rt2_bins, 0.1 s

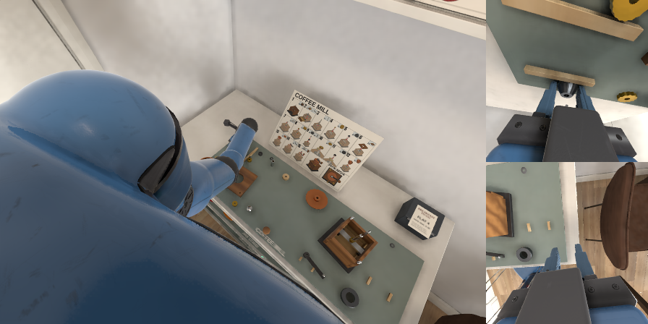R 367 -404 175, 25 2 -97, 9 -100 0, 32. L 541 536 27, -1 45 -89, -100 -4 0, 40. Base. Camera 82 47 882, 40 37 -84, 67 -74 0

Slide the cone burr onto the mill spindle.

0 128 128 128 128 128 128 169 128 128 128 128 128 128 170 128 128 128
